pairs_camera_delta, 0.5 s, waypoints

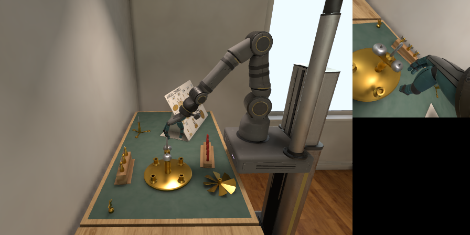R -8 86 934, 2 92 39, -100 2 0, 43, tips 13 11 105, 20 67 106, 5 67 106. Base. Camera 1414, -1 -92 -40

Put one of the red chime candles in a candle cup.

position x=+4 y=-2 z=-2 rotation rx=+0.4 ry=-0.2 rz=+0.3 grip=+1 thumb thumb_x=-1 thumb_y=+0 thumb_z=+0 index index_x=+0 index_y=+0 index_z=+0 middle middle_x=+0 middle_y=+0 middle_z=+0 | base forward=-114 left=+30 turn_left=+0.0
